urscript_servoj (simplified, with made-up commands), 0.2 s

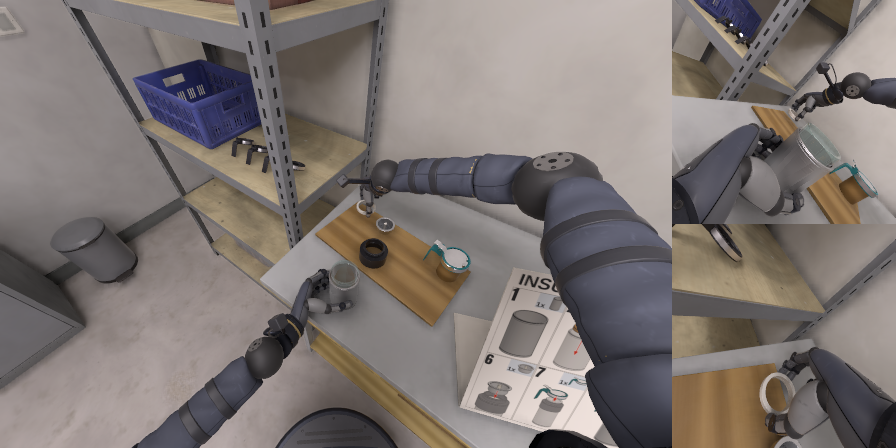R joints 89 19 -120 64 -116 40 -113, 711 -132 54, 0 0 -100, 100 0 0, 56, tips 16 11 124, 24 83 125, 6 82 125, -10 40 59, -21 40 53. L joints -4 25 -43 109 -36 -12 134, 428 -32 50, 25 -95 -19, -97 -26 0, 67, tips 15 -7 124, 21 -88 126, 4 -89 125, -13 -87 122, -27 -86 109. Torso joints 756. Camera 130 -4 615, 67 -3 -74, -5 -100 0
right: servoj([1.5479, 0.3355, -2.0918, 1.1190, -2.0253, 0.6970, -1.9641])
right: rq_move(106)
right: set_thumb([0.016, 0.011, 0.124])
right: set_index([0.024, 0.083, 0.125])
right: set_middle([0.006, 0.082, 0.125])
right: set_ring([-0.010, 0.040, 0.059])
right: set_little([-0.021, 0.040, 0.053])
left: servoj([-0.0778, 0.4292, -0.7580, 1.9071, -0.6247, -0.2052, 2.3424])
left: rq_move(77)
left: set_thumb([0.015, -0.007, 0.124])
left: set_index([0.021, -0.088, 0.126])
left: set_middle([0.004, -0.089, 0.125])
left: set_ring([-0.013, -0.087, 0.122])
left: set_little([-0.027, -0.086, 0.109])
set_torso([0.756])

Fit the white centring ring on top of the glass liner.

right: servoj([1.6240, 0.4002, -2.1002, 1.3617, -2.1283, 0.7954, -1.7922])
right: rq_move(145)
right: set_thumb([0.016, 0.020, 0.124])
right: set_index([0.024, 0.079, 0.125])
right: set_middle([0.006, 0.077, 0.124])
right: set_ring([-0.010, 0.041, 0.057])
right: set_little([-0.021, 0.040, 0.052])
left: servoj([-0.0775, 0.4298, -0.7582, 1.9071, -0.6239, -0.2059, 2.3428])
left: rq_move(117)
left: set_thumb([0.015, -0.010, 0.124])
left: set_index([0.021, -0.087, 0.126])
left: set_middle([0.004, -0.088, 0.125])
left: set_ring([-0.012, -0.086, 0.122])
left: set_little([-0.028, -0.086, 0.109])
